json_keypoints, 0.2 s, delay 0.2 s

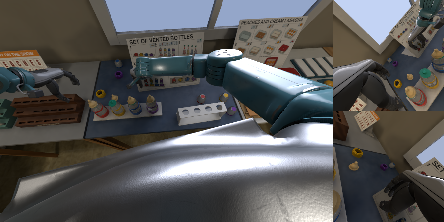R 541 34 113, 0 0 -100, 94 34 0, 24, tips 15 27 124, 22 66 126, 4 66 125. L 458 299 254, 0 0 -100, -94 34 0, 68, tips 15 -5 125, 22 -88 126, 4 -88 125. Base. Camera 95 -15 645, 41 -10 -91, -25 -97 0
{"right": {"points": [540.3, 34.3, 233.0, 520.1, 26.4, 113.0, 561.3, 41.5, 113.1], "thumb": [15.3, 27.3, 124.4], "index": [21.6, 66.2, 125.9], "middle": [3.7, 66.2, 124.9]}, "left": {"points": [458.5, 298.5, 373.9, 416.5, 313.9, 254.1, 499.6, 283.8, 253.7], "thumb": [15.2, -5.0, 124.9], "index": [21.5, -88.2, 125.8], "middle": [4.2, -88.4, 125.4]}, "base": [0.0, 0.0, 0.000]}

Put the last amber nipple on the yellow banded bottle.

{"right": {"points": [540.5, 34.4, 232.8, 520.3, 26.5, 112.7, 561.7, 41.6, 112.9], "thumb": [15.3, 26.9, 124.4], "index": [21.5, 66.3, 125.9], "middle": [3.7, 66.3, 124.9]}, "left": {"points": [459.1, 298.6, 373.6, 416.9, 314.0, 253.9, 500.0, 283.9, 253.3], "thumb": [15.3, -5.1, 124.9], "index": [21.2, -87.7, 125.8], "middle": [4.3, -89.1, 125.4]}, "base": [43.5, -46.2, 0.241]}
